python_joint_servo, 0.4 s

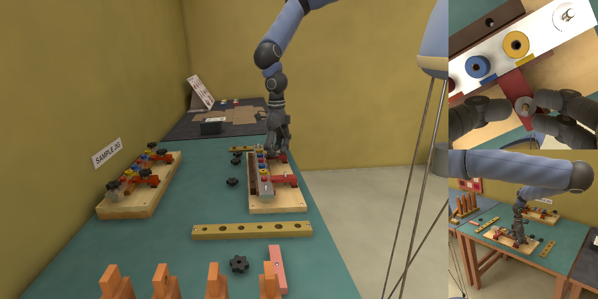R joints 83 56 -119 124 -60 -22 -93, 516 -308 51, 1 3 -100, -41 -91 -3, 21, tips 0 -23 158, 15 21 160, -15 21 160. Torso joints 877. Camera 511 585 426, 21 -91 -36, -98 -19 -9
arm.servo_j([1.452, 0.981, -2.078, 2.166, -1.051, -0.387, -1.622])
arm.gripper.move(0.021)
arm.move_thumb(0.000, -0.023, 0.158)
arm.move_index(0.015, 0.021, 0.160)
arm.move_middle(-0.015, 0.021, 0.160)
torso.move(0.877)

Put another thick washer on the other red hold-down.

arm.servo_j([1.464, 0.991, -2.073, 2.181, -1.066, -0.380, -1.614])
arm.gripper.move(0.022)
